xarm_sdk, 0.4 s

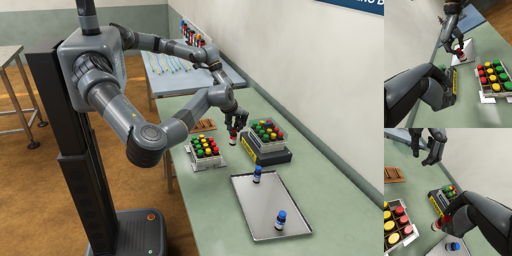R 561 -123 201, 0 -1 -100, 82 57 0, 16, tips 17 31 123, 25 65 124, 6 63 124, -13 42 57. L 550 81 232, 0 -1 -100, -57 82 -1, 21, tips 17 -29 123, 25 -66 124, 6 -65 125, -13 -40 66. Base. Camera 298 -980 797, 9 83 -56, 99 -11 -1
right.set_servo_cartesian([561.1, -122.8, 201.4, -179.9, 0.6, 124.9])
right.set_gripper_position(140)
right.move_thumb(17.0, 31.4, 123.4)
right.move_index(25.1, 64.7, 124.3)
right.move_middle(5.6, 62.7, 124.3)
right.move_ring(-13.5, 42.0, 57.2)
left.set_servo_cartesian([549.7, 80.7, 232.0, -179.5, -0.2, -145.3])
left.set_gripper_position(182)
left.move_thumb(16.6, -28.6, 123.3)
left.move_index(25.2, -65.9, 124.3)
left.move_middle(5.6, -65.4, 124.6)
left.move_ring(-13.1, -40.3, 66.5)
base.move(0.0, 0.0, 0.0)

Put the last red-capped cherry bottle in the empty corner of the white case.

right.set_servo_cartesian([512.8, -37.9, 213.6, -179.7, 0.3, 135.9])
right.set_gripper_position(11)
right.move_thumb(18.7, 45.6, 119.3)
right.move_index(24.2, 57.9, 122.5)
right.move_middle(5.6, 55.1, 121.4)
right.move_ring(-13.2, 41.2, 57.7)
left.set_servo_cartesian([549.6, 80.7, 232.1, -179.5, -0.2, -145.3])
left.set_gripper_position(184)
left.move_thumb(16.7, -28.9, 123.4)
left.move_index(25.4, -65.8, 124.3)
left.move_ring(-13.3, -40.4, 65.9)
